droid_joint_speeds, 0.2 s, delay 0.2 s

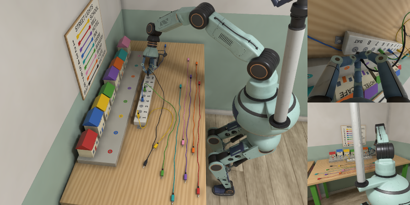R joints 29 50 66 37 70 -127, 553 -179 829, 10 52 -85, 15 84 52, 1, tips 0 -4 142, 11 3 144, -10 2 144. Torso joints 211. Base. Camera 329 1078 1790, 11 -71 -69, -99 -13 -2

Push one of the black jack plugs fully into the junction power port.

[0.00, 0.02, 0.02, 0.01, -0.04, -0.03, 0.81, 0.000, -0.006, 0.001, 0.000, 0.000, 0.000, 0.000, 0.000, 0.000, 0.000, 0.000, 0.000, 0.00]
